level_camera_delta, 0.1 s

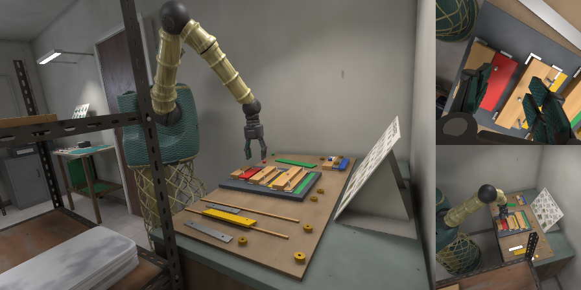R 152 279 1055, 0 100 0, 90 0 -44, 61. Camera 404, -2 19 98, 99 12 0

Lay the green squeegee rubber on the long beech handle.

R551501533500473500500
